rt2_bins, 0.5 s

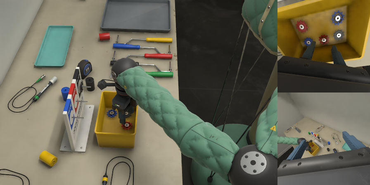R 622 -269 1368, 74 53 -40, 57 -82 -3, 110. L 665 126 868, 0 0 -100, -64 -77 -1, 49. Camera 782 883 1762, -15 -69 -71, -98 21 0

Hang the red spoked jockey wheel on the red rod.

0 128 128 128 128 128 128 0 128 128 95 128 129 128 141
